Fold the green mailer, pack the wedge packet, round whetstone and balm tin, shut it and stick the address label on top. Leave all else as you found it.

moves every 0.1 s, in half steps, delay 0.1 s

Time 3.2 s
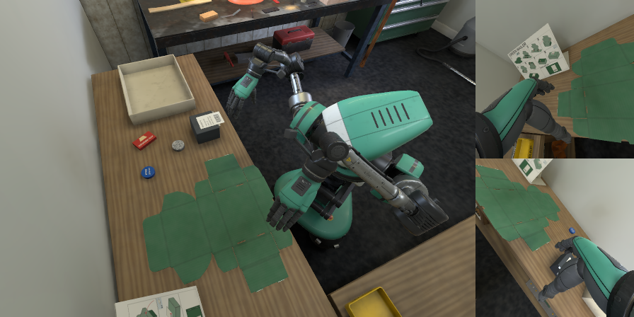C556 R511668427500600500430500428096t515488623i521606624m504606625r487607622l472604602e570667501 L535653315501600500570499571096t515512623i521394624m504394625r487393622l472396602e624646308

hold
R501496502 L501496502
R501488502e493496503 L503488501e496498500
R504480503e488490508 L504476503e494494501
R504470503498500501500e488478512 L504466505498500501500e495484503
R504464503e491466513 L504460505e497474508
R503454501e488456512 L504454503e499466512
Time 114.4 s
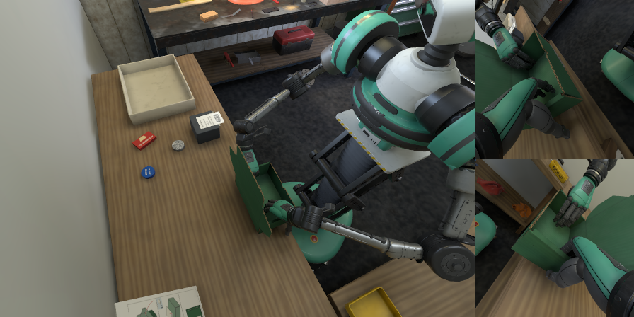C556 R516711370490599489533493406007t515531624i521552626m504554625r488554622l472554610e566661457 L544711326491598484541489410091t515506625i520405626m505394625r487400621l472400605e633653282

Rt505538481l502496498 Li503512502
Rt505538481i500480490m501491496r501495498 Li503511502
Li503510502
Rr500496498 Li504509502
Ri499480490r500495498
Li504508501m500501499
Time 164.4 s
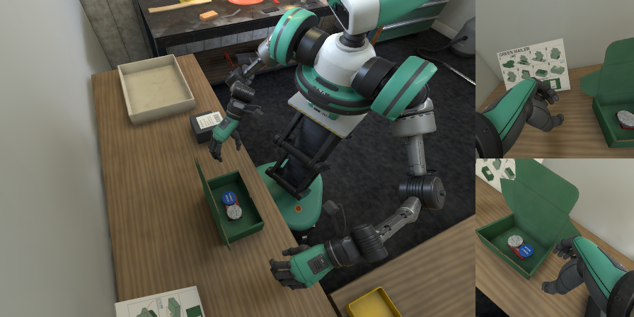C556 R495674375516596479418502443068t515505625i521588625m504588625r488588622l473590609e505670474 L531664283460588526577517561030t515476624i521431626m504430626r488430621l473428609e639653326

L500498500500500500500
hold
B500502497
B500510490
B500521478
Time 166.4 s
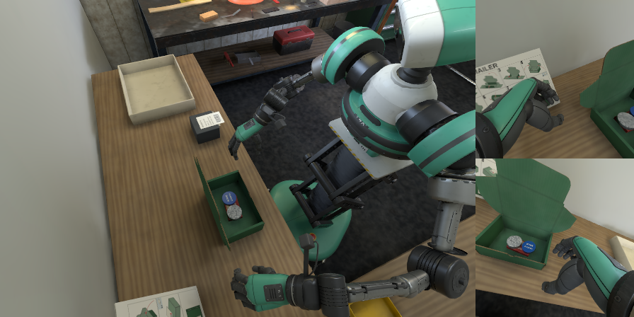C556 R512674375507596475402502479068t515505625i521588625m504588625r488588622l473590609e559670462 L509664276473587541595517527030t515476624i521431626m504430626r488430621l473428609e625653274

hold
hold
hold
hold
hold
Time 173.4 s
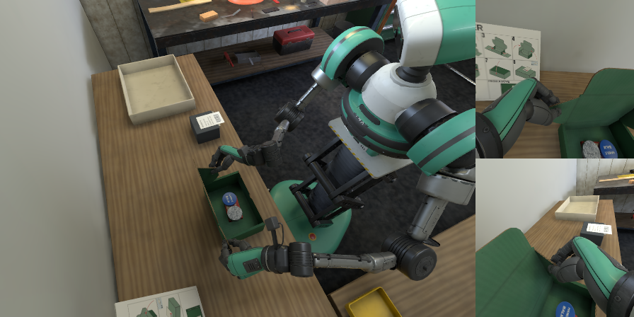C556 R482671355438570465451500587000t517541624i520555627m504552623r488548620l473550609e557671418 L496671294463571559583498555000t515461624i522450626m504448625r488448621l473451610e616661284

hold
hold
hold
Rt501529485m500497499r500500501
R502500495501494497500t500522490i499481492m500498499
R504500505501480497500t500508497i500493498m500499500r500500499
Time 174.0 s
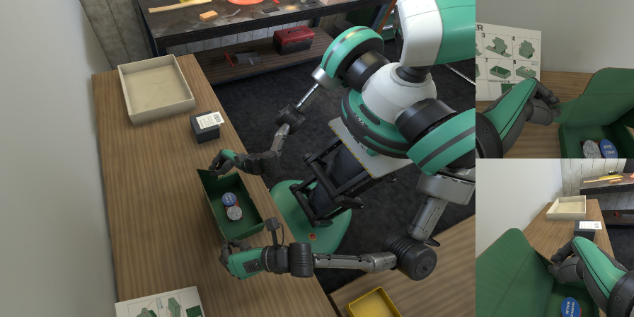C556 R482671352434570475464500593000t517542624i521556627m504553623r488548620l473550609e555668412 L496671294463571559583498555000t515461624i522450626m504449625r488448621l473451610e616661284

R505500515501466497500t500499500i499500500m500501500r500500499l500501500
R507500523499458498500t499499500i499501500m500502500r500501499l500502500
R509502529500458500500t499498500i499500500m500502500r500503500l500503500
R522502541500462500500t499498500i500501500m500503500r500504500l500503500
R532502549501466497500t499494500i500508500m500506501r500508501l500505500e515520597
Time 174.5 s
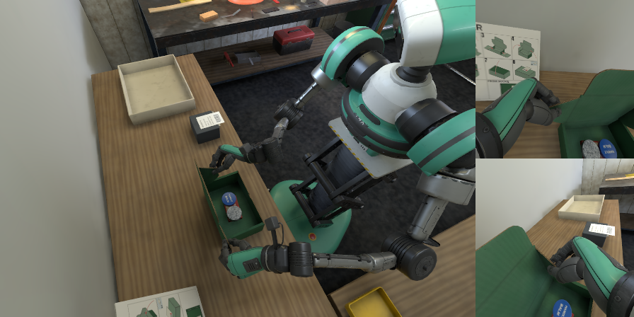C556 R484671356442570459443500582002t517539624i520558628m504554623r488549620l473552609e556673425 L496671295463571560584498555000t515462624i522450625m504448625r488448622l473451610e616661284

R525502552499466498500t499488500i500513497m500513501r500514501l500514500
R506502550496464500500t499484500i500520494m500518501r500518501l499518500
R483502543492462502500t499481500i500521494m500519501r500520501l499517501
R469502537492462502500t499481500i501517498m500520501r500520501l500516500
R460504532491462500500t499485500i501511502m500515501l500518500
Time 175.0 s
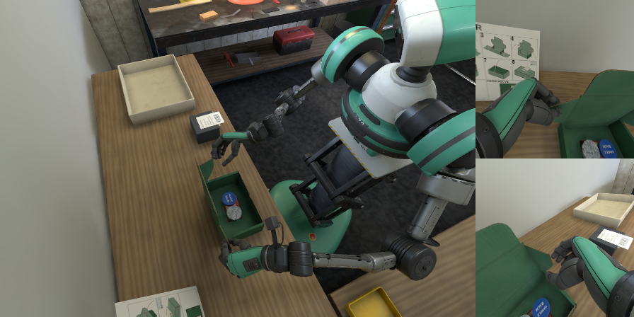C556 R487671367457569442421502561036t516523624i520576623m504573625r488569621l472570610e560675449 L496671295463571560584498555000t515462624i522450625m504448625r488448622l473451610e616661284

R458506533489462501500i501504502m500508500r500511500l501514499 Lt504470485i497518491m501506497
R456504534489462501500m500501500e495464578
R458506533489462501500m500499500
R456502530489462501500
R456504523489462501500
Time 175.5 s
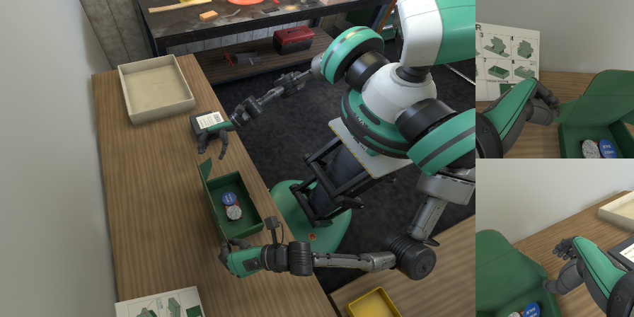C556 R478672374479563425405505531063t515508624i521586625m504586625r488586622l473588609e560668468 L496671295463571560584498555000t515461624i521450625m504448625r488448622l473451610e616661284

R453504504487462502500
R450506484486462502500
R449508467485464501500
R446506461485464501500
R447506459485464501500
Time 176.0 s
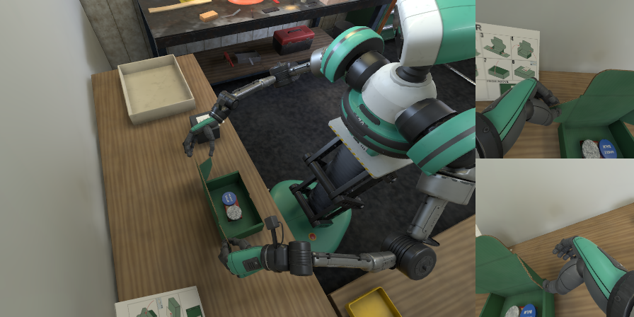C556 R468673373504554416400505498063t515508624i521586625m504586625r488586622l473588609e552659471 L496671295463571560584498555000t515461624i521450625m504448625r488448622l473451610e616661284

R452504459486466502500
R472504469490478502500e470498446
hold
hold
hold
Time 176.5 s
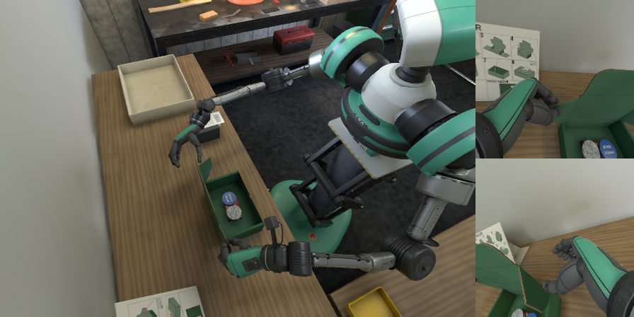C556 R460673365523546414403502476063t515508624i521586625m504586625r488586622l473588609e543658459 L496671295463571560584498555000t515461624i521450625m504448625r488448622l473451610e616662284

hold
R522500494t500506500i500494500m500495500r500495500l500495500
R543500488500502500500
R553500481i500494500m500495500r500495500l500495500
R543498479t500504500i500495500m500495500r500495500l500495500 L501500502500498500500
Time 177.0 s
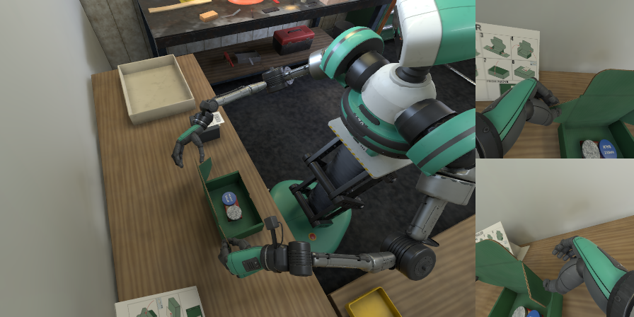C556 R462673364522546414403502476058t515511624i521583625m504583625r488584622l473586609e545658462 L496671295463571560584498555000t515461624i521450625m504448625r488448622l473451610e616662284

R533498476t500504500i500495500m500495500r500495500l500495500 L504500505500486500500
R527498474t501503500i500495500m500495500r500495500l500495500 L510500506500472500500
R527494469t501503500i500496500m500495500r500495500l500495500 L513500509499464498500
R527490467t501503500i500496500m500495500r500495500l500495500 L514500511497462499500m500505498r501506497
R520492464t501503501i500496501m500495500r500495500l500495500 L512500512498462501500
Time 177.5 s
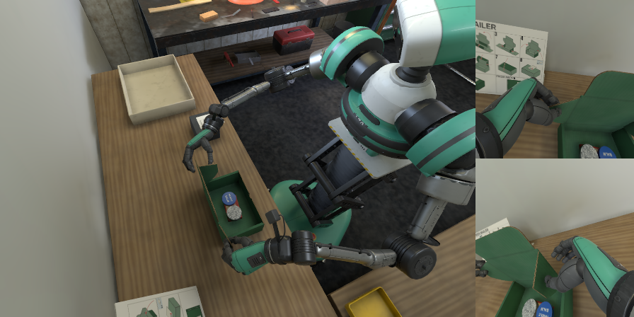C556 R472673358521546414403502477041t514519624i521575625m504575625r488576622l473577609e547659463 L497671296454571553575498567000t515461624i520450625m504448625r488448622l473451610e619664285

R511496464i500496501m500495500r500495500l500495500 L512500512500460500500
R507500463t501503500i500496500m500495500r500495500l500495500 L511500515500460500500
R506502466t501505500i500493500m500500499r500495500l500495500 L511500519500462500500e493522532
R505506469t501505500i500493500m500501500r500499500l500495500 L512500525500462500500e489520534
R504506471t501499500l500495500 L513500527500462500500
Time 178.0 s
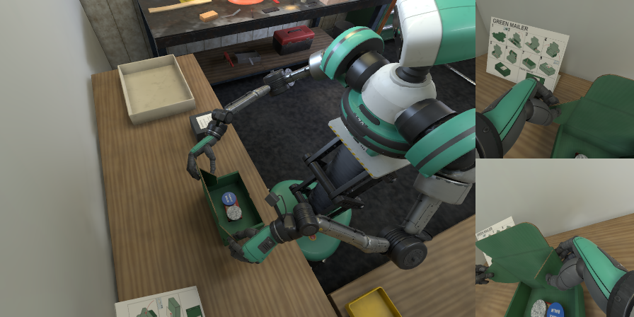C556 R475672350522546414403502477030t514523624i521568626m504569625r488569622l473569609e546661459 L500671298440572535549499587000t514461624i520450625m504448625r488447622l473451610e620670292

R501506475i500493499l500495500 L512500534501462502500
R499506480t501507498i500495498m500498499r500499500l500499500 L507500539501462502500
R496504486t502511498l500499500 L503500543499462503500
R496504491t502512498i499498499m500497499l500499500 L498500543498462501500
Rt501508499i499498500r500498499l500499500 L494500543500462500500e451502550
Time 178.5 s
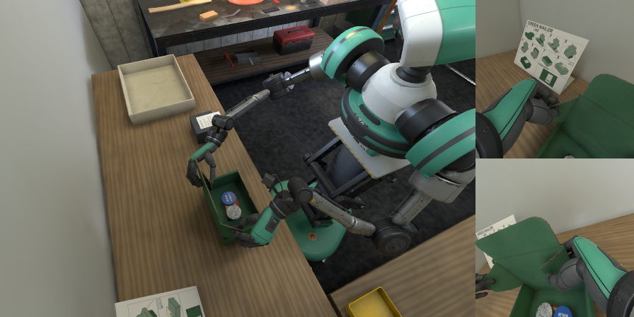C556 R475673344522546414403502477022t514528623i521560624m504569625r488568622l473565609e545662454 L502671304431571513518500598000t515461624i520449626m504448625r488449621l473451610e615675303

Rt501506499i500497499m500498500 L488500541500462500500e446490539
Rt500506499i500495499m500498500l500499500 L485500538500462500500e442482532
R500500500498500501500t500506498i500494498m500497499l500498500 L485500534501464502500e446480535
R509500505495496509500t501507498i500493498m500497499 L498506528500478504500
R520500508492490520500t501508498i500491498m500497500 L512512521497492508500t503471486i498521490r500503498
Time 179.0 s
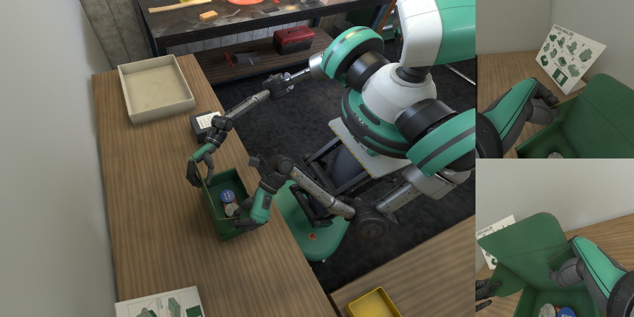C556 R475673344521545413403502477012t515536622i521559624m504566624r488566621l472564609e545662454 L500671312430571490486500599000t515461624i520448626m504449625r488450620l473451610e602673313

R529502510491486527500i499491497m500498500l500498500 L526516517496500511500
R531504510489486528500t501509497i499489496m500498500r500499500 L527520514496502511500
R533506509486486527500t502511497i499488496m500497500 L524522513496502511500m501505497r500501499
R531510510485484525500t502512496m500497499l500498500 L522524514496502511500
R530512508485484525500t502513496i500487496r500499500 L519526513495502509500
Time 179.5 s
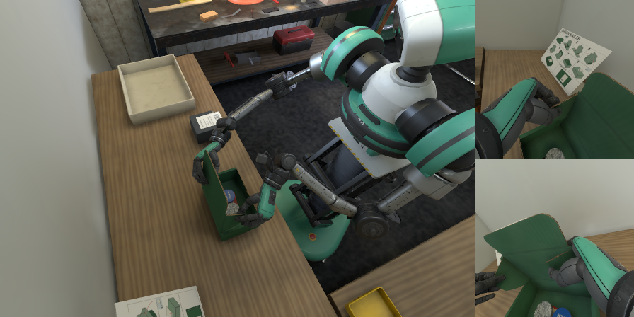C556 R480674347521543412407480469009t515537622i521558625m504562624r488566621l472562609e550664459 L506674315425564484481502598000t516461624i522448626m504449625r488451620l473451610e608676314

R529514506485484525500t502515495i500485495m500497499 L519528513495502509500r500499500
R529516506483484526500t502516494i499484494r500499500l500498499 L517530512495502509500
R529516506485484525500t502518493i498483493m500497499r500499500 L517532512495502509500t501472486
R528518507486484527500t502520492i498482493r500498500 L514534511495502509500
R523518507490484525500m500497500 L511532510497502508500
